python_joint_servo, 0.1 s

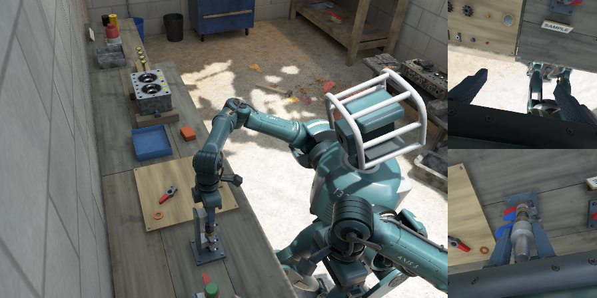R joints 115 17 -96 78 -67 97 -121, 484 -51 986, 0 0 -100, -4 100 0, 33. L joints 170 52 -132 93 134 -115 33, 329 332 1155, 0 0 -100, 0 -100 0, 110. Torso joints 251. Base. Camera 642 637 1844, -22 -73 -65, -96 29 0
right.servo_j([2.007, 0.301, -1.671, 1.367, -1.170, 1.689, -2.116])
right.gripper.move(0.033)
left.servo_j([2.963, 0.912, -2.303, 1.620, 2.335, -2.014, 0.580])
left.gripper.move(0.110)
torso.move(0.251)
base.move(0.000, 0.000, 0.000)

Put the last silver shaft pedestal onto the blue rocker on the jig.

right.gripper.move(0.043)
